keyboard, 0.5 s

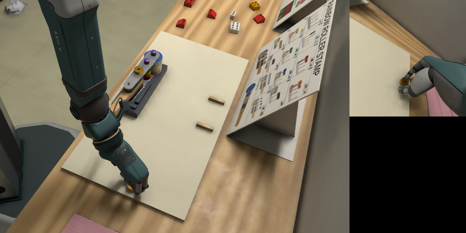R -30 739 382, 0 100 1, 72 1 -69, 13, tips 16 27 125, 15 66 126, 7 43 74. Base. Camera 763, 7 78 63, 100 -10 0

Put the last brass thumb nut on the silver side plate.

> x13 thumb 0 8 -2 index 1 -9 -2 middle 0 0 -3
